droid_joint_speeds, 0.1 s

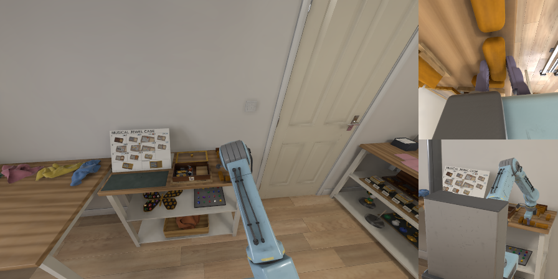R joints -9 58 -23 82 23 42 51, 698 -38 828, 18 0 -98, -98 0 -18, 28. Torso joints 525. Base. Camera 29 176 1535, 85 -8 -52, -10 -100 0

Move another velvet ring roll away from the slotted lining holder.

[0.01, 0.03, 0.01, -0.01, 0.02, -0.03, 0.00, 0.73, 0.000, 0.000, 0.000, 0.00]
